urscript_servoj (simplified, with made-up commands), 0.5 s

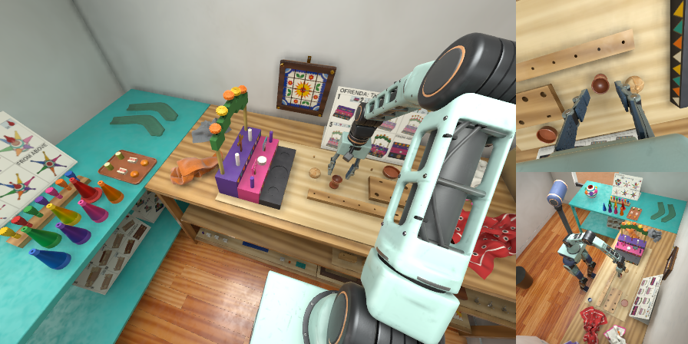R joints 8 46 10 92 -10 43 7, 572 -10 106, 0 0 -100, 0 100 0, 60. Torso joints 442. Base. Camera -9 158 751, 59 19 -79, 30 -95 0
servoj([0.1382, 0.8096, 0.1697, 1.6048, -0.1809, 0.7423, 0.1146])
rq_move(145)
set_torso([0.442])
set_base([0.000, 0.000, 0.0000])

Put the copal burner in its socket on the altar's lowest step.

servoj([0.1340, 0.8748, 0.1554, 1.6080, -0.1902, 0.6740, 0.1169])
set_base([0.000, 0.000, 0.0001])
